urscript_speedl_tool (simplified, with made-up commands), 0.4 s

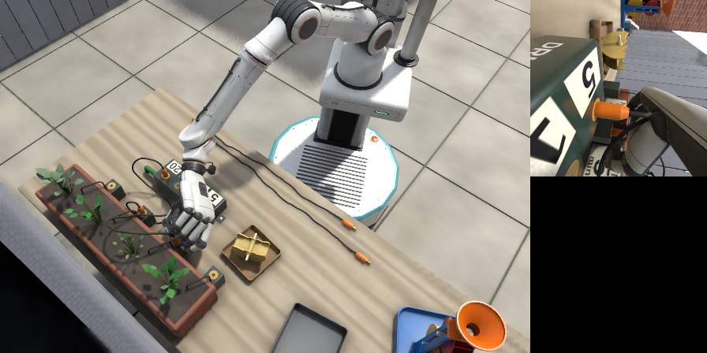R -230 1013 451, -59 50 -64, 66 -16 -74, 20, tips 25 37 155, 24 95 156, 9 62 103, -14 58 90, -30 56 84. Base. Camera 1086, 1 83 55, 100 -1 0

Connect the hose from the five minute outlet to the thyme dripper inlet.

speedl(in_tool([-0.031, 0.005, -0.064, 0.00, 0.00, 0.00]), a=5)
rq_move(219)
set_thumb([-0.001, 0.003, 0.000])
set_index([0.000, 0.000, 0.000])
set_middle([0.000, 0.000, 0.003])
set_ring([0.000, -0.003, 0.006])
set_little([0.001, -0.001, 0.004])
set_base([0.000, 0.000, 0.000])
